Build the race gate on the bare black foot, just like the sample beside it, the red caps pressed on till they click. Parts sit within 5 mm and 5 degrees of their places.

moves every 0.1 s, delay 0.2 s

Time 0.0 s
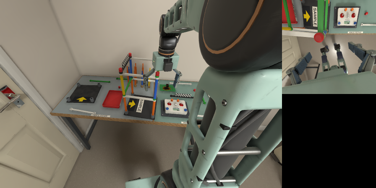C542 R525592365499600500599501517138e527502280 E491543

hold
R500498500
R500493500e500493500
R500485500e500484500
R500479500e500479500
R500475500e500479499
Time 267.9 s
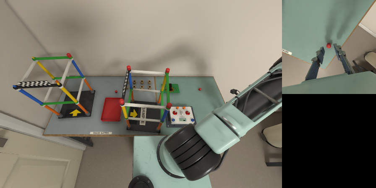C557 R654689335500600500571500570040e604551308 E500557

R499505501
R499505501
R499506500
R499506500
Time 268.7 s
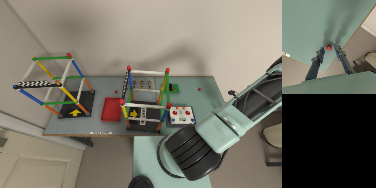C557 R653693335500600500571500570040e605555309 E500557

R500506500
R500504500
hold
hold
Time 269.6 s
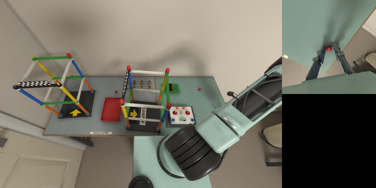C557 R653695335500600500571500570023e606556309 E500557

hold
R500500500500500500493
R500500500500500500504
hold
hold
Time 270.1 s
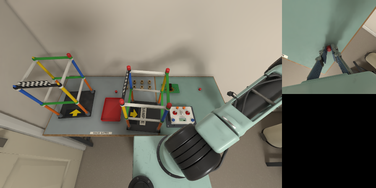C557 R653695335500600500571500570019e606556309 E500557

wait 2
R500490500
R499478501500499500500
R494464503
R489456506500498500500
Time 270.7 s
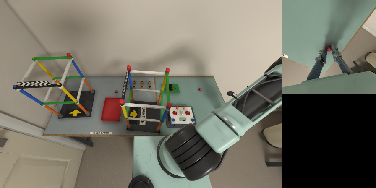C557 R653692335500600500571500570019e605553308 E500557

R483452509500498501500
R478454512500498501500
R473456515499498501500e470467503
R470458516499498501500
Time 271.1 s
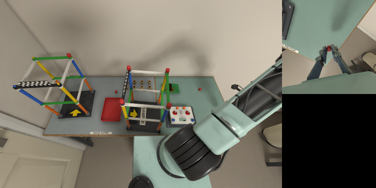C557 R648673338500600501569499572019e596537306 E500557

R468461517500498501500
R467463517500498500500
R465463518
R463465519499498501500
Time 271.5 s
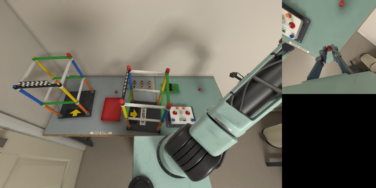C557 R634655345500600501567500574019e582523306 E500557

R463466519
R463467518500498501500
R462468518500498501500
R460469518500498501500
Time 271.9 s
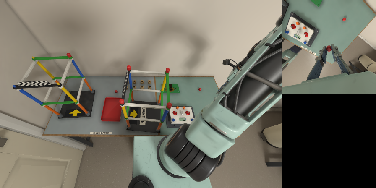C557 R618640353500600500565500576019e569514304 E500557

R460470519500498500500
R460470518500498500500
R459470517499498501500
R458471518500498501500
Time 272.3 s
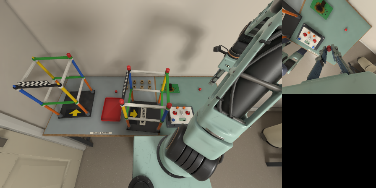C557 R600626361500600500562500578019e557508300 E500557

R457472518500498501500
R457473517500498500500
R457473516500498500500
R456474515500498501500
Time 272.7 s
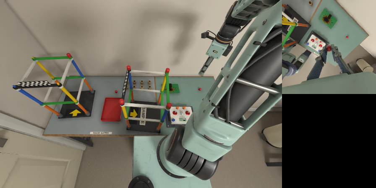C557 R582613369500600500560500580019e549504296 E500557

R455474515500498501500
R454475514500498501500
R454476512500498500500
R453477510500498500500
